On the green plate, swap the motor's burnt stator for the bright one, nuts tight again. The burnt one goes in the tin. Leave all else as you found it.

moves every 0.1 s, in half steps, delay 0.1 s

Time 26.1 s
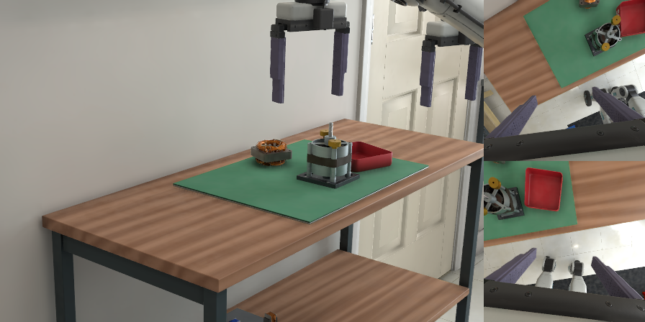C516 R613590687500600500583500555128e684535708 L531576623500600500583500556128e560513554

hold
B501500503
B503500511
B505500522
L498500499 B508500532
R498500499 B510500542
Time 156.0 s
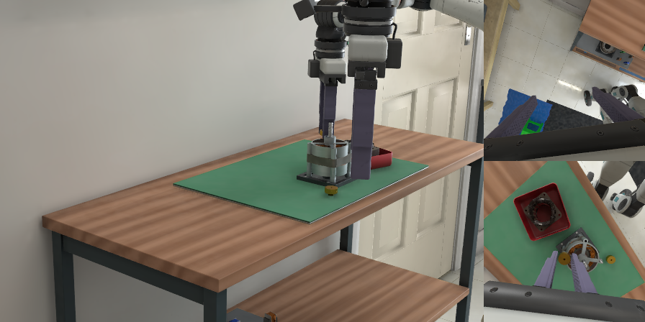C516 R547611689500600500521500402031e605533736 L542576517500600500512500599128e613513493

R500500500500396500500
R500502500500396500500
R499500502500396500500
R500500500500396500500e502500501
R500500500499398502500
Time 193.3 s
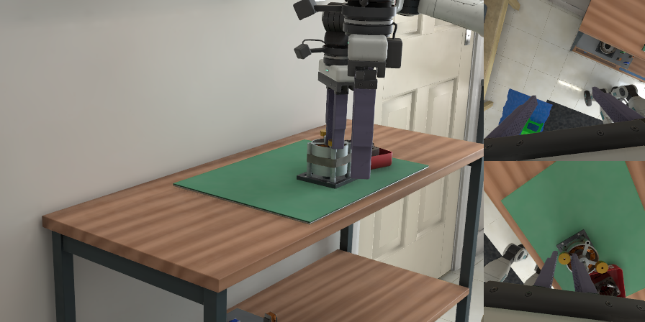C516 R550611667500600500469500595032e595535727 L542575516500600500512500599128e613513493

R500500500500440500500
R500500500502468501500
R500502500
R500500500500498500500
R500500500500500500468
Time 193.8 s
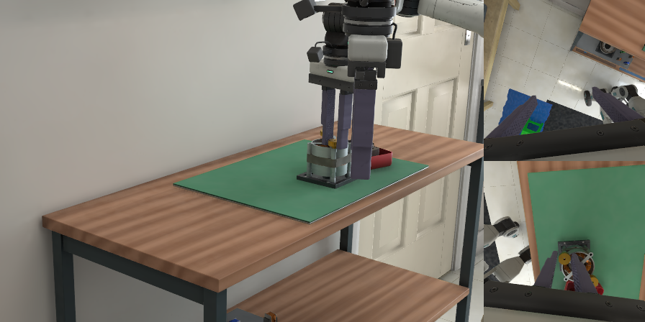C516 R550611667500600500435500576032e594536727 L542576516500600500512500599128e613513493

R500500500
hold
hold
hold
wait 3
R500500500500522500500
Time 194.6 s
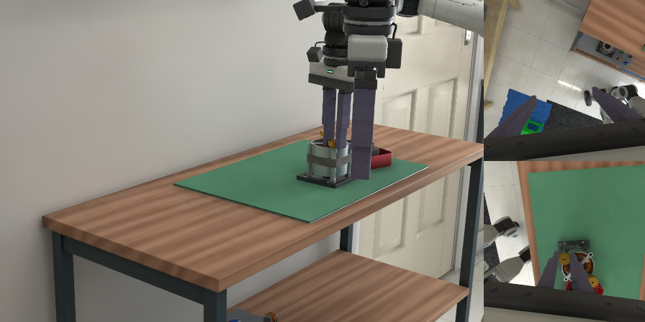C516 R550611667500600500436500577025e594536727 L542576517500600500512500599128e613513493

R500500500500548500500
R500500500500574500500
R500500500500594500500e501490498
R500500500500604500500
R500500500500606500500
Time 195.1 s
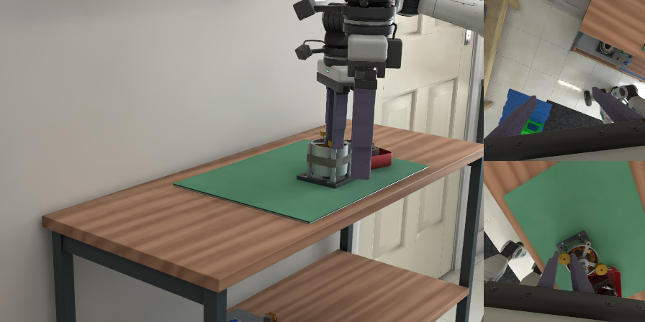C516 R550611667500600500482500598025e594535727 L542575517500600500512500599128e613513493

R500500500500606500500e503490500
R500500500500606500500
R500500500500606500500
R500500500500606500500e503484497
R500500500500606500500
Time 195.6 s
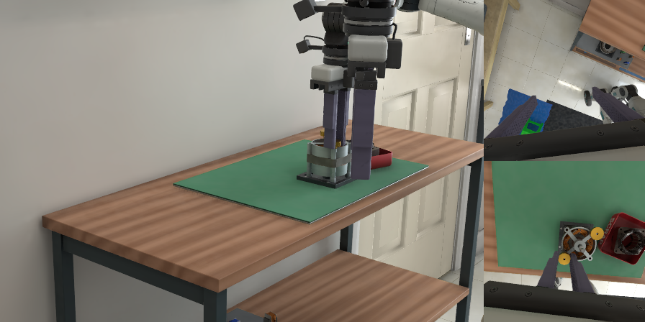C516 R550611667500600500573500568025e595533726 L542576516500600500512500599128e613513493

R500500500500608500500
R500500500500608500500
R500500500500606500500e501486496
R500500500500606500500
R500500500500606500500
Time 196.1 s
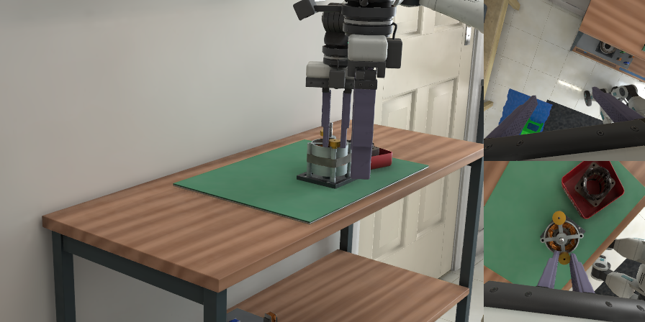C516 R550611667500600500597500475025e595529725 L542575517500600500512500599128e613513493

R500500500500606500500
R500500500500606500500e501484493
R500500500500606500500
R500500500500606500500
R500500500500606500500e502480491
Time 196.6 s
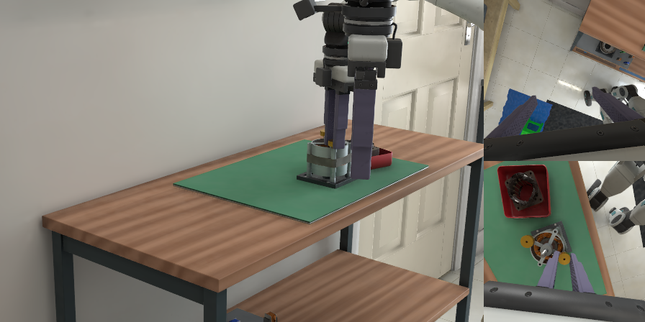C516 R550611667500600500532500405025e596525724 L542576516500600500512500599128e613513493

R500500500500606500500
R500500500500606500500
R500500500500606500500
R500500500500606500500e502480488
R500500500500606500500
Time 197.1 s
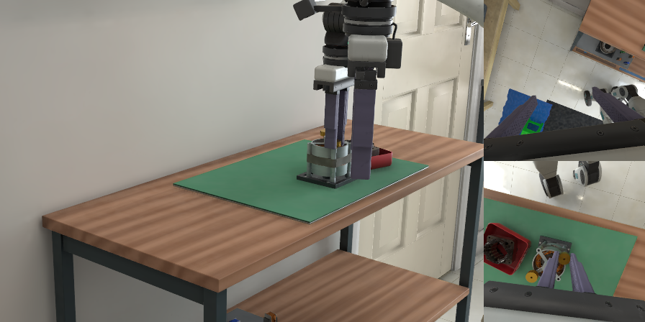C516 R550611667500600500438500422025e596521722 L542576517500600500512500599128e613513493

R500500500500606500500
R500500500500606500500
R500500500500606500500e503476484
R500500500500604500500
R500500500500584500500
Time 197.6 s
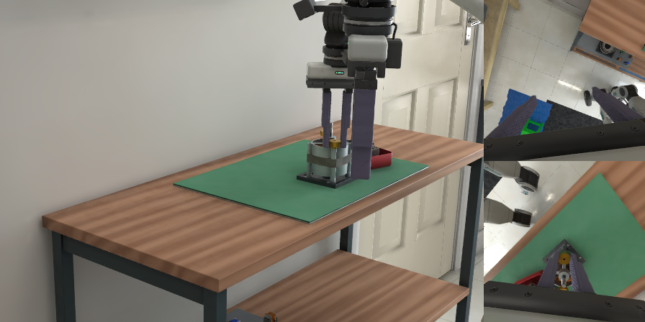C516 R550611667500600500400500509025e597515719 L542576517500600500512500599128e613513493

R500500500500560500510
R500500500500532500507
R500500500500512500500
hold
R500500500500496500500
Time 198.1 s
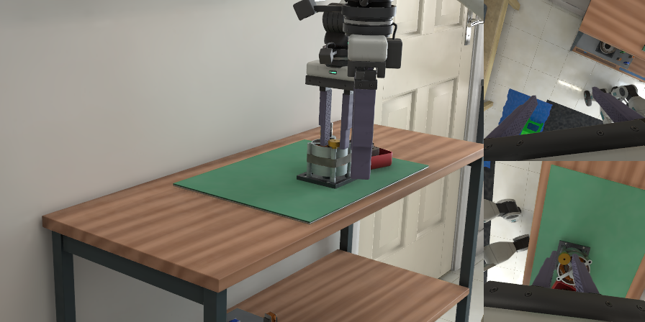C516 R550611667500600500416500555035e597512717 L542576516500600500512500599128e613513493

R500500500500476500500
R500500500500454500500
R500500500500426500500e498512509
R500500500500404500500
R500500500500396500500
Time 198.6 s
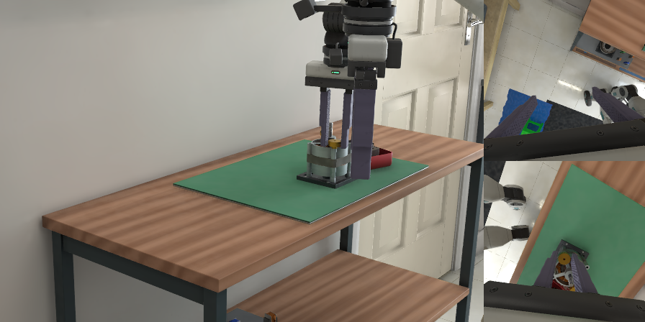C516 R550611667500600500403500524032e597514718 L542575517500600500512500599128e613513493

R500500500500394500500
R500500500500394500500
R500500500500394500500e498516509
R500500500500394500500
R500500500500394500500
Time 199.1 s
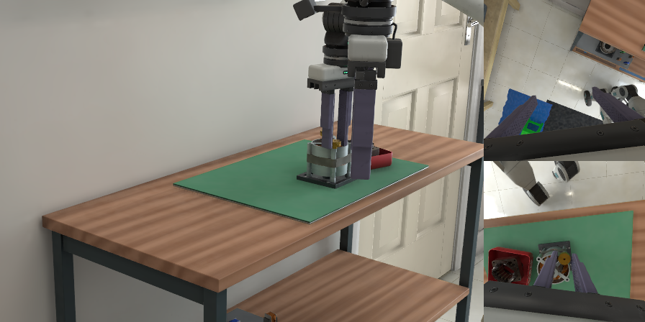C516 R550611667500600500427500432032e596520721 L542576517500600500512500599128e613513493

R500500500500394500500
R500500500500398500500
R500502500500416500500e499508504
R500502500500440500500
R500500500500468500500
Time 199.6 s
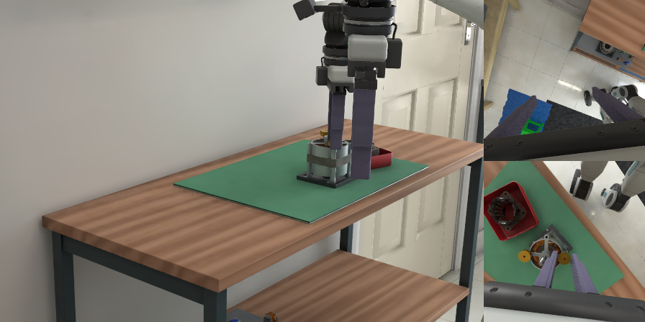C516 R550611667500600500510500401032e596524724 L542575517500600500512500599128e613513493

hold
hold
R498500499500500500468
hold
hold
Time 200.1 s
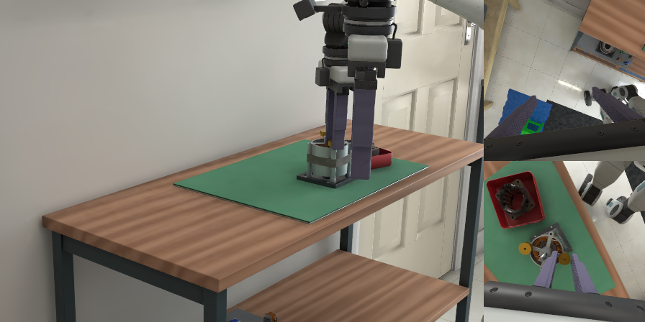C516 R550611667500600500525500403032e595525724 L542576516500600500512500599128e613513493

hold
hold
hold
R500500500500520500500
R500500500500544500500
R500500500500566500500
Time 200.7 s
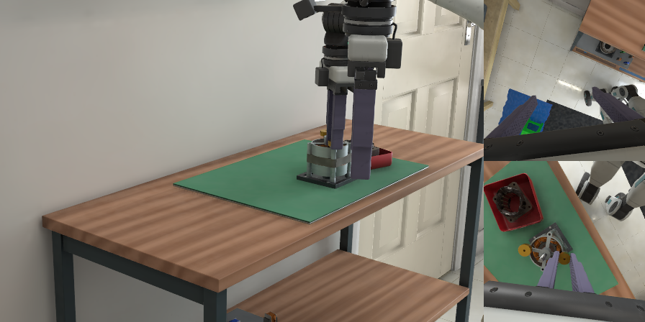C516 R550611667500600500514500401025e595525724 L542576516500600500512500599128e613513493

R500500500500584500500
R500498500500592500500e504482493
R501498498500594500500
R501500498500594500500
R501500498500594500500
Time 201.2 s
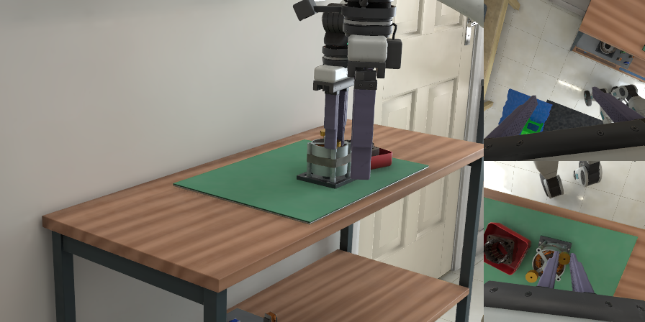C516 R550611667500600500439500421025e596521722 L542576517500600500512500599128e613513493

R501500498500590500500e503480490
R501500498500582500500
R500500500500572500500
R500500500500560500500
R500500500500542500500
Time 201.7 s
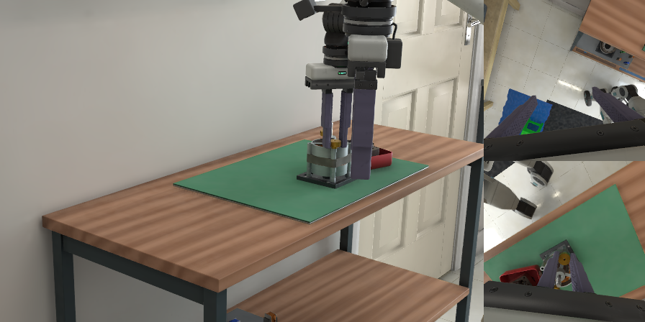C516 R550611667500600500402500482025e596517720 L542576516500600500512500599128e613513493

R500498500500524500500
R500498500500516500500
R502500501500514500500
R502500501500516500500
R502500501500514500500
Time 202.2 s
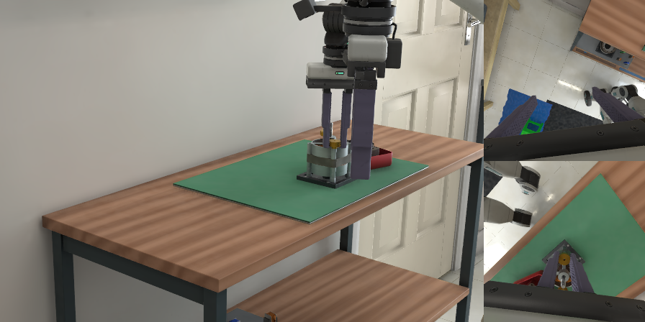C516 R550611667500600500400500499025e597516719 L542576516500600500512500599128e613513493

R502500501500510500500
hold
hold
R502500501501504498510
R502500501501504498508
hold
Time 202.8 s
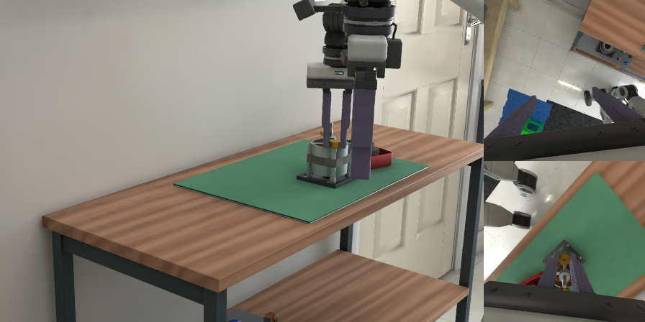C516 R550611667500600500400500504025e597516719 L542576516500600500512500599128e613513493

hold
hold
hold
hold
hold
R500478500
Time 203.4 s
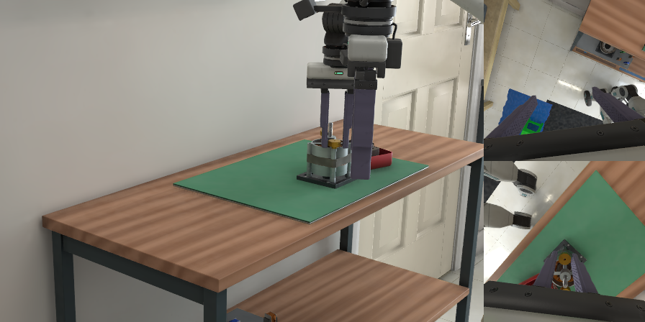C516 R550611667500600500400500505033e597516719 L542576516500600500512500599128e613513493

R500454500500494500531
R505428497499466502500
R518412491500436500540
R533406483500410500540e526474509
R546412476500394500540e525478508
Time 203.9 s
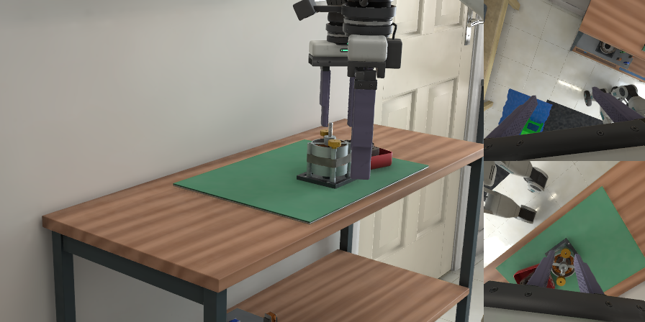C516 R552597666500600500402500480056e601512721 L542576517500600500512500599128e613513493

R553430474500394500526
R555452475501402498500
R539480481501428498500
R523502488498456499500
R509508495498480499500
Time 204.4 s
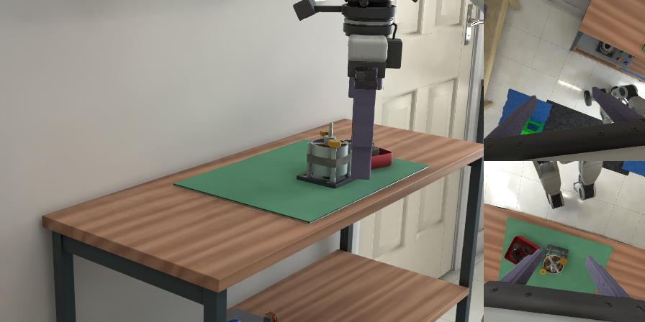C516 R564580660500600501453500412100e605509723 L542576516500600500512500599128e613513493

hold
hold
hold
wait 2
R499502502
hold
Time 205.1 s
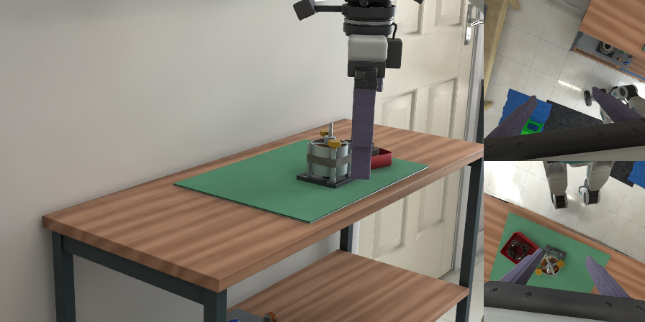C516 R566581660500600500461500408100e605510723 L542575517500600500512500599128e613513493

hold
hold
hold
hold
hold
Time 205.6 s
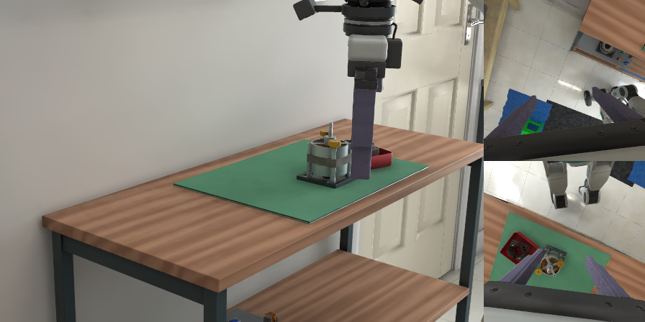C516 R565582660500600500461500408100e605510724 L542576516500600500512500599128e613513493

hold
hold
hold
hold
hold
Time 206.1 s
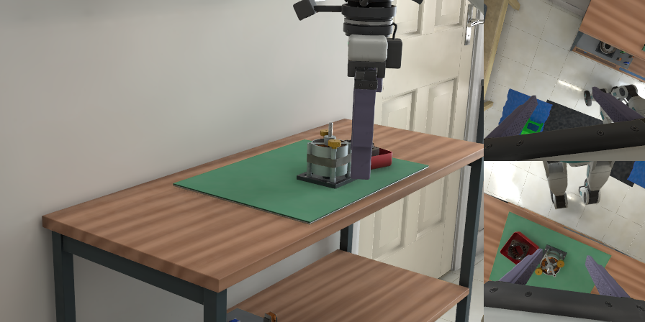C516 R565582660500600500461500408100e605510724 L542576516500600500512500599128e613513493

done
